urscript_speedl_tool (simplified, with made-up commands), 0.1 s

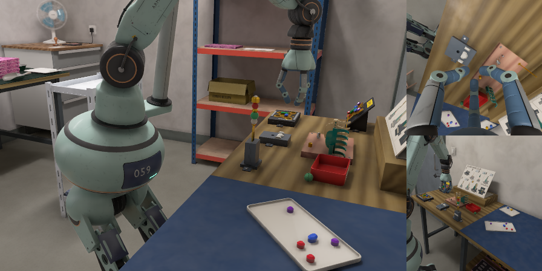R 282 233 1047, 0 100 1, 94 1 -35, 22, tips 0 -19 147, 17 10 146, -17 9 147. Base. Camera 1172, 1 32 95, 100 -2 0

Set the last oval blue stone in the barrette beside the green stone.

speedl(in_tool([-0.225, 0.045, -0.001, 0.00, 0.00, 0.00]), a=5)
rq_move(215)
set_thumb([0.000, 0.000, 0.000])
set_index([0.000, 0.000, 0.000])
set_middle([0.000, 0.000, 0.000])
set_base([0.000, 0.000, 0.00])
